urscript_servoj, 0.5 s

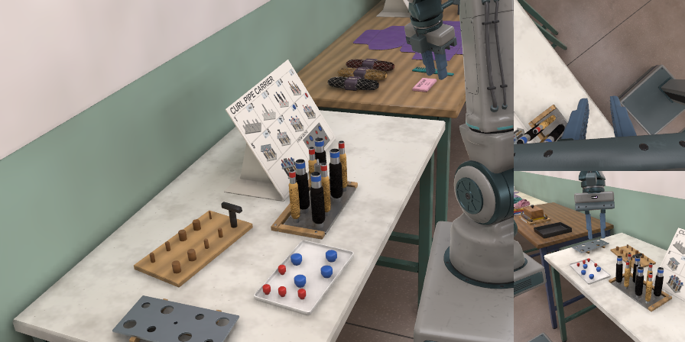R joints 46 7 -20 106 -13 59 -112, 208 -429 378, -15 -24 -96, -79 61 -3, 27. Torso joints 572. Base. Camera 62 1058 906, 35 -82 -46, -94 -34 -10
servoj([0.7947, 0.1229, -0.3573, 1.8585, -0.2249, 1.0211, -1.9465])
rq_move(192)
set_torso([0.572])
set_base([0.000, 0.000, 0.0000])

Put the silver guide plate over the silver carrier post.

servoj([1.0912, 0.3018, -0.1509, 1.8287, -0.0917, 0.9499, -2.4583])
set_base([0.000, 0.000, -0.0004])
